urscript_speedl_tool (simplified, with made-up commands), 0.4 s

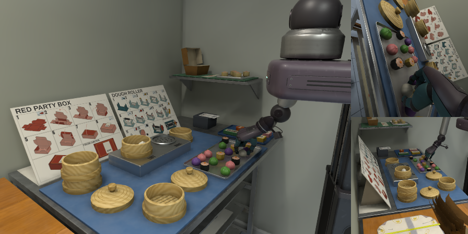R 304 432 1016, -3 95 32, -100 -5 5, 20, tips 15 22 124, 15 70 125, 6 44 69, -10 40 62, -21 39 56. Base. Camera 471, 0 26 97, 100 -1 0

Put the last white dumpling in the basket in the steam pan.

speedl(in_tool([-0.013, 0.152, -0.109, -0.07, 0.02, -0.18]), a=5)
rq_move(243)
set_thumb([0.000, 0.000, 0.000])
set_index([0.000, 0.000, 0.000])
set_middle([0.000, 0.000, 0.000])
set_ring([0.000, 0.000, 0.000])
set_little([-0.002, 0.004, -0.004])
set_base([0.000, 0.000, 0.000])
